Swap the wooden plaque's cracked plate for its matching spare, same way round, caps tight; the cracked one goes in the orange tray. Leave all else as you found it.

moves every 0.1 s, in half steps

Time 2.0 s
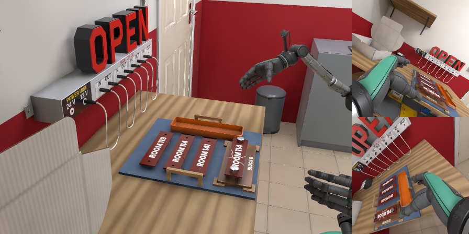C527 R581615545451539422427530561096t515488623i521606624m504606625r487607622l472604602e694637561 L593619403452521585586533540096t515512623i521394624m504394625r487393622l472396602e720613371

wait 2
Li501500500r500511501l500502501
Li502500500m501500500r500542494l502524507
Li502500500m502500500r502563467l506554496
Lr503550448l507561468
Ll505538455
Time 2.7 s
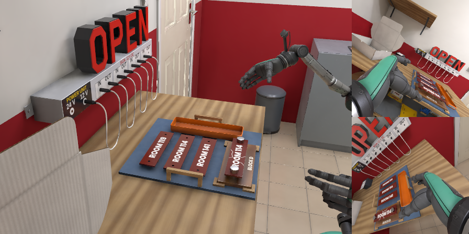C527 R581615544451539422427530561096t515488623i521606624m504606625r487607622l472604602e694637561 L593619403452521585586533540096t515512623i523395624m506394625r489457590l477451597e720613371

Ll501511465
Ll500500486
Lr500500498l501500496
R500494500 L500494500r500499496l500499497e499490494
R500480500e502484499 L500482500r500500498l501500498e499470482
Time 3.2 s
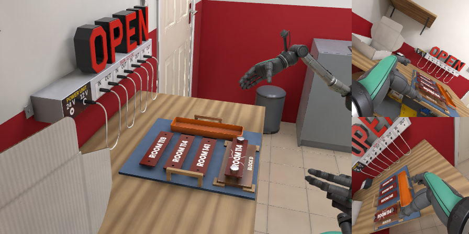C527 R581615544451539422427531561096t515488623i521606624m504606625r487607622l472604602e694637561 L593619403452521585586533540096t515512623i523394624m506394625r490460569l479462562e720613370

R502464499e501466497 L502466499501500502500r500500498l500499499e497450476
R502452499501500502500e502454496 L502454499r500500499l500499499e497438472
R502442499e501448497 L502444499e496430470
R501446502e501448497 L500446500e496434474
R501452502e501450497 L500450500r500500499e498440480
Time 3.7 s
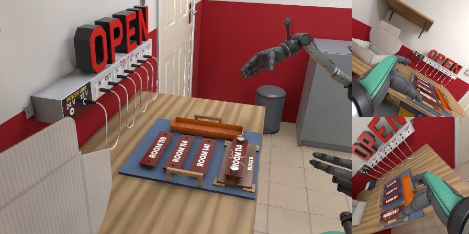C527 R581602544451539422426529561096t515488623i521606624m504606625r487607622l472604602e693626560 L594607403452520586585533540096t515512623i523394624m506394625r490460567l479461560e720598363

R500458500e502452496 L500456500e498448485
R500460500e502454496 L500458500e497450488
R500460500e502454496 L500458500e497452488
R500462500e502454496 L500460500e496452489
R500460500e502454496 L500460500e497450488
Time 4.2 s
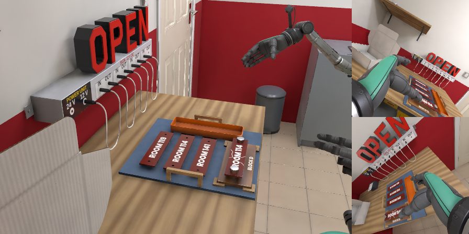C527 R581591544451539422426530561096t515488623i521606624m504606625r487607622l472604602e694614559 L594595403452520586586533540096t515512623i523394624m506394625r490460566l479461560e719585360

R498460501e502454496 L500460500e496448489
R498462501499500498500e502454496 L500460500e495448487
R500470500e505456492 L498466501e494452490
R500482500e507468491 L498480501e493462492
L500494500
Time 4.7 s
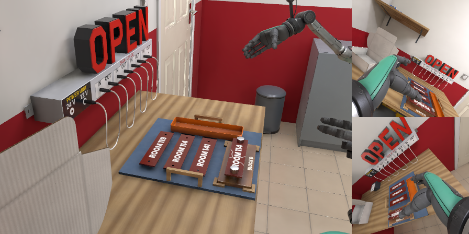C527 R581583544452539422427530561096t515488623i521606624m504606625r487607622l472604602e695603558 L593587404453520586586533540096t515512623i523394624m506394625r490460566l479461560e717572357

hold
hold
hold
hold
B502500500
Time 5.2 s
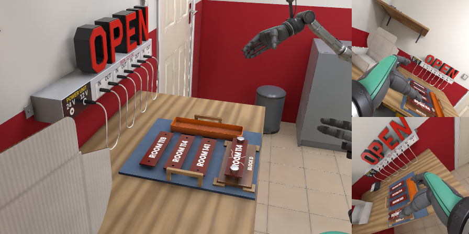C527 R581583545452539422427531561096t515488623i521606624m504606625r487607622l472604602e695602558 L593587403452520586586533540096t515512623i523394624m506394625r490460566l479461560e717572357

L500498500 B507499499
B515498499
B523497498
L493500504499500498500 B531496498
B537495497
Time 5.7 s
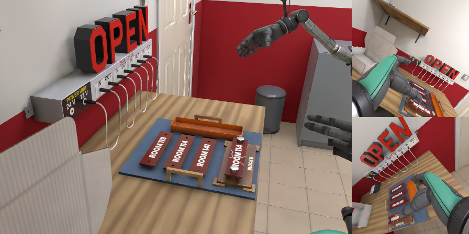C527 R574583548451539422427530561096t515488623i521606624m504606625r487607622l472604602e688602561 L586587407453520586586533539096t515512623i523394624m506394625r490460566l479461560e709572360

B542495497
B545495497
B546495497
L497500499 B545495497
B542495497
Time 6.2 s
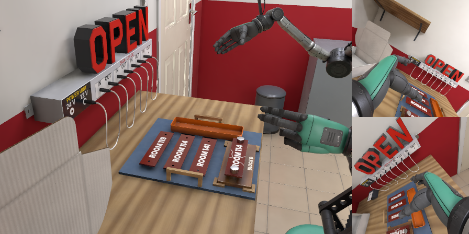C527 R553583558450539423428531562096t515488623i521606624m504606625r487607622l472604602e667602569 L563587417454521586586533538096t515512623i523394624m506394625r490460566l479461560e686572368

B537495497
B531496497
B525497498
B517498499
B508499499
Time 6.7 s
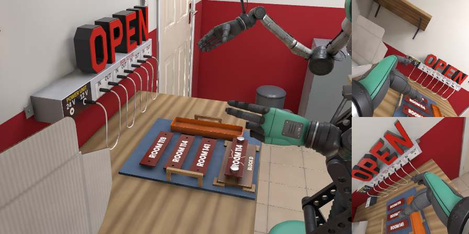C527 R539583565450539423428531562096t515488623i521606624m504606625r487607622l472604602e654602575 L548587423455521587587533538096t515512623i523394624m506394625r490460566l479461560e671572373

hold
hold
hold
hold
hold
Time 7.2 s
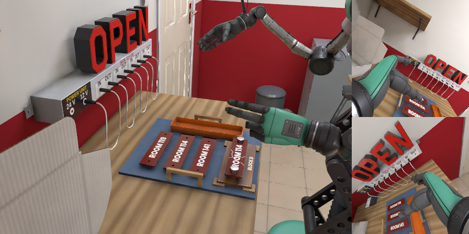C527 R540583565449539423428530563096t515488623i521606624m504606625r487607622l472604602e654602575 L549587423455521587587533537096t515512623i523394624m506394625r490460566l479461560e671572373

hold
hold
hold
hold
L500500500
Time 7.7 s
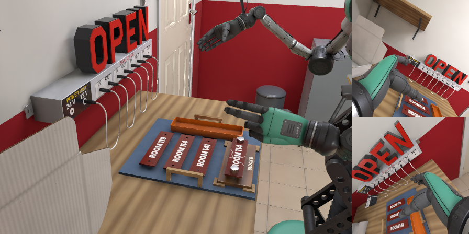C527 R540583565450539423428530563096t515488623i521606624m504606625r487607622l472604602e654602575 L548587423455521587587533537096t515512623i523394624m506394625r490460566l479461560e671572373

L497502502498498501500
L494506501494496501500
L492508502490496503500
L489512502486494504500
L486516504481492504500e489510502
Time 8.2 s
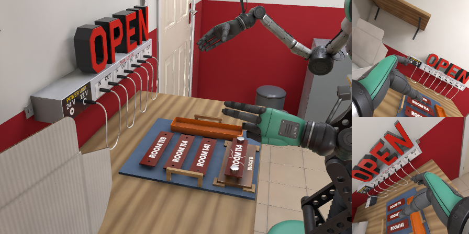C527 R539583565450539423428530563096t515488623i521606624m504606625r487607622l472604602e654602575 L546589424452525584585537538096t515512623i523394624m506394625r490460566l479461560e670574374

L482520506477492504500e489512502
L481524507474492504500e487518505
L479530508472490503500e488522507
L479534512467490503500e486522508
L479536515463492503500
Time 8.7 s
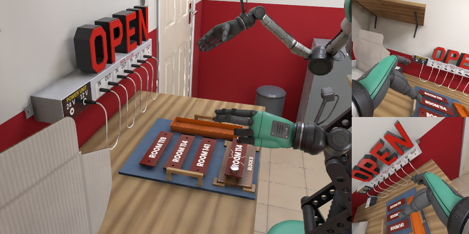C527 R539583565450539423428530563096t515488623i521606624m504606625r487607622l472604602e654603575 L541597425445542572581548534096t515512623i523394624m506394625r490460566l479461560e667578376

L480538517459494501500
L480544521453496500500e478528510
L483546526450500497500e475528512
L485548530447506496500e473530513
L488546535446510495500e470530516
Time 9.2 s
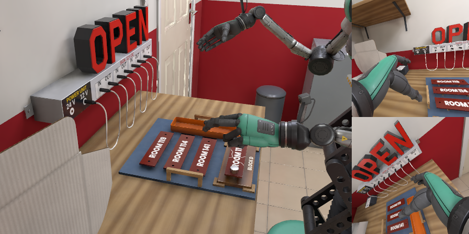C527 R539583565450539423428530563096t515488623i521606624m504606625r487607622l472604602e654602575 L536609430444567549581557513096t515512623i523394624m506394625r490460566l479461560e661586379

L493548539441516495500e468530517
L498546543440522496500e466528518
L502546547439528494500e465526519
L507542552439534494500e460526519
L511536554437540495500e460524519
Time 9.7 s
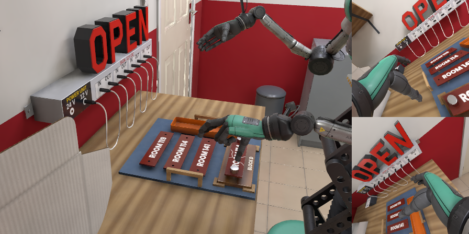C527 R539583565449539423428530563096t515488623i521606624m504606625r487607622l472604602e654602575 L536622440455587517581548467096t515512623i523394624m506394625r490460566l479461560e652593384

L516532555436548498500e457524518
L519526556437554500500e456520519
L522522557440560500500e456518519
L524514556442566504500e454514520
L525510555445570505500e454514520
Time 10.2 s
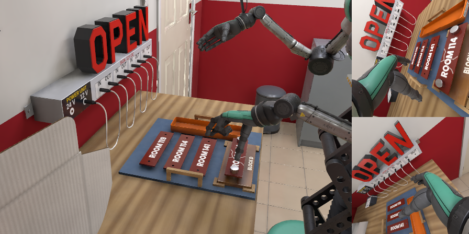C527 R539583565449539423428530563096t515488623i521606624m504606625r487607622l472604602e654602575 L541628453456589489551515415096t515512623i523394624m506394625r490460566l479461560e641599389

L527504554447574508500e454512520
L528500551449576509500e454508520
L528496548455578510500e457506521
L526494545458578511500e457504521
L527492542462578511500e458504520
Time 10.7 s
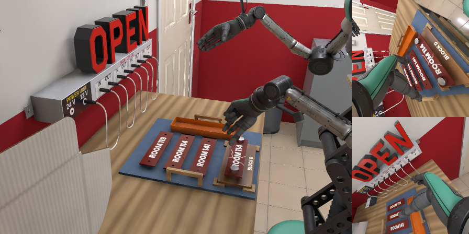C527 R539583565450539423428530563096t515488623i521606624m504606625r487607622l472604602e654602575 L548628466440579487488475404096t515512623i523394624m506394625r490460566l479461560e630601394

L525490539465576511500e460502519
L526488536469574511500e462500518
L524488532471572510500e463498517
L523488528474568511500e466498518
L523488524477564509500e470498516
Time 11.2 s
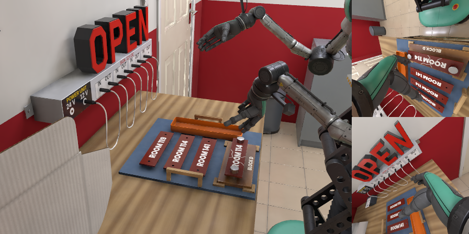C527 R539583565450539423428530563096t515488623i521606624m504606625r487607622l472604602e654602575 L554625476431571509439448440096t515512623i523394624m506394625r490460566l479461560e620601398

L521490520481558507500e473496513
L520490518485552506500e477496511
L516490516487546505500e480496509
L514492512489540504500e482496508
L512494509490532503500e483496507
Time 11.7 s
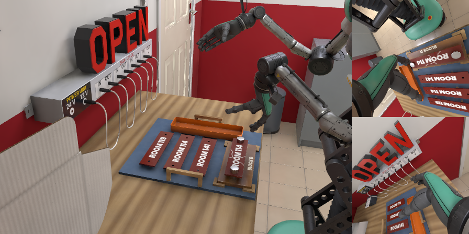C527 R539583565450539423428530563096t515488623i521606624m504606625r487607622l472604602e654602575 L559623481436570530424439480096t515512623i523394624m506394625r490460566l479461560e614600401

L510496506492524502500e490498506
L506496503494516501500
L504496502498510501500
hold
L500500500
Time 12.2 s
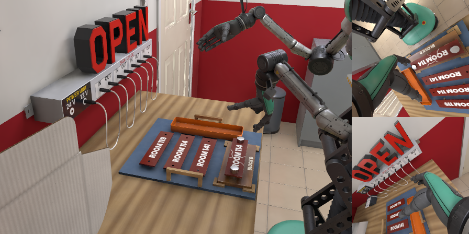C527 R539583565450539423428530563096t515488623i521606624m504606625r487607622l472604602e654602575 L560622482439571536423437493096t515512623i523394624m506394625r490460566l479461560e612599402

hold
hold
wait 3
L502504503498500497500t500495501i500509501m500506500
L502508508493500492500t500489501i500514501m500511500
L501514513489502485500t500489501i501514500m500512500
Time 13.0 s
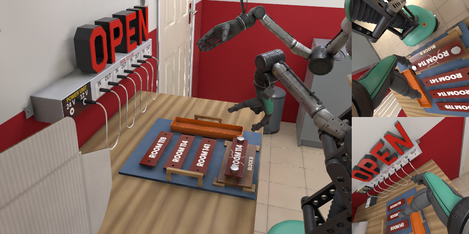C527 R539583565450539423428530563096t515488623i521606624m504606625r487607622l472604602e654602575 L561624483442574534420440495085t515504624i523406625m506402625r490460566l479461560e611599403

L500516516485504479500t500487500i501511500m500512500e462496534
L500518516482504473500t500488500i500512500m500512500e450486537
L498518517480504470500t500488500i500513500m500512500e443478538
L498518517479502468500t500488500i500512500m500512500e444474540
L500518516479504468500t500489500i500505500m500511500e448474542
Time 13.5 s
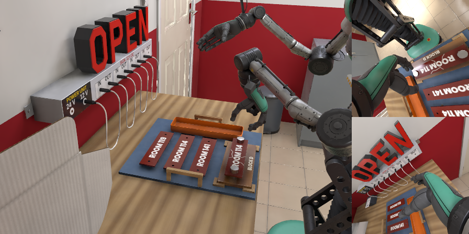C527 R539583565449539423428530563096t515488623i521606624m504606625r487607622l472604602e654602575 L561629487463590522408461506048t515486624i524425625m506421625r490460566l479461560e599596413

L500518516480504470500t500492500i500503500m500505500e454474543
L500518516480504470500t500498500m500504500e457474546
L498518517480504470500t500502500m500501500e459472549
L498518517482504469500t500493499i499505499m500505499r500500499l500500499e465472551
L499518514485504474500t500498500i500501500m501501500r500499500l501500500e470474548
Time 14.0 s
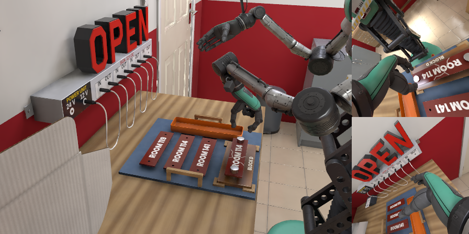C527 R539583565449539423428530563096t515488623i521606624m504606625r487607622l472604602e654603575 L562634490490599507402489514036t515479624i523429625m506428625r490460566l479461559e588589425

L501516513486502480500t500493499i500503500m500503499e477476539
L502516511489502485500t500502500i500498500m500499500r500500501l500500501e482480532
L502514511494502490500e489486525
L502512508e492490514
L501508506499500498500e494492506
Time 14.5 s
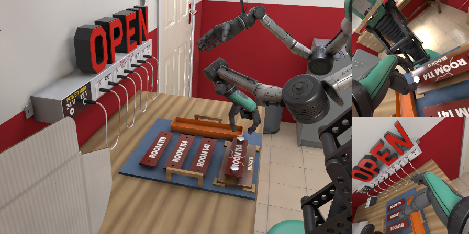C527 R539583565450539423428530563096t515488623i521606624m504606625r487607622l472604602e654602575 L563638493500600500401500516037t515479624i523427625m506427625r490460567l479461560e584584433

L500506504e494492501
L500506504e496492500
hold
hold
hold
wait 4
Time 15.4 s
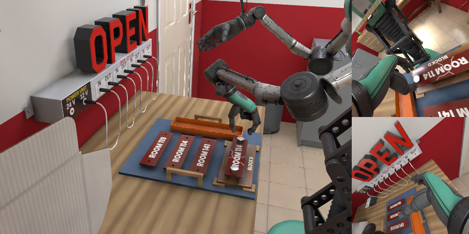C527 R539583565450539423428530563096t515488623i521606624m504606625r487607622l472604602e654602575 L563639493500600500401500515037t515480624i523427625m506427625r490460567l479461560e583583433

L500510500
L498522501t500498500i500501500m500502500e498496504
L499530503t500492500i500507500m500507500e493490504
L497528502501500502500t500495501i500505501m500505501e493488504
L498522501t500493499i500503500m500503499r500500499l500500499e498494504
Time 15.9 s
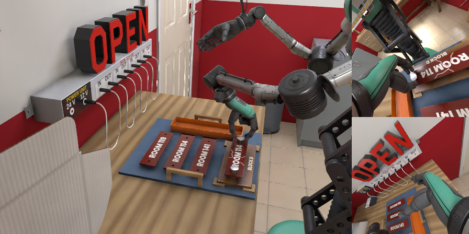C527 R539583565450539423428530563096t515488623i521606624m504606625r487607622l472604602e654602575 L562645494500600500401500515027t515474624i523432626m506433625r490460566l479461560e582581434

L500516500t499500500i500501500m500501500e499500503
Lt500496500i500505500m500505500
Lm500503501
Lt500496500i500504500m500504500l501500501
Lt501491497i500504498m500504498l501500500
L500500500500496500500t502480493i499509496m500509495r500500497l500500497
